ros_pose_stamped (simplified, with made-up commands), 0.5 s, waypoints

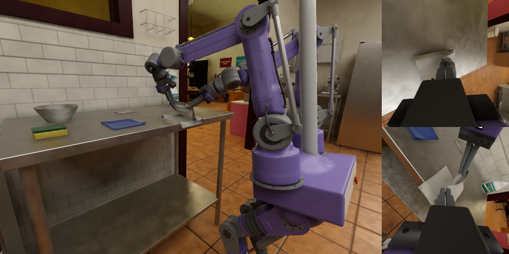R 338 163 984, 83 11 -54, 48 -62 62, 2. L 472 169 985, 21 -58 -78, -3 -81 59, 2. Camera -283 774 1102, 69 -68 -25, -70 -71 2
right_pose: {position: {x: 0.3383, y: 0.1627, z: 0.9840}, orientation: {x: 0.779, y: 0.405, z: 0.450, w: 0.164}}
right_gripper: {position: 0.0025}
left_pose: {position: {x: 0.4723, y: 0.1686, z: 0.9854}, orientation: {x: 0.944, y: 0.019, z: 0.108, w: 0.312}}
left_gripper: {position: 0.0019}

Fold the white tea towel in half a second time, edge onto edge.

right_pose: {position: {x: 0.3351, y: 0.1850, z: 0.9555}, orientation: {x: 0.697, y: 0.544, z: 0.408, w: 0.228}}
right_gripper: {position: 0.0012}
left_pose: {position: {x: 0.4716, y: 0.1889, z: 0.9596}, orientation: {x: 0.920, y: 0.016, z: 0.131, w: 0.369}}
left_gripper: {position: 0.0002}
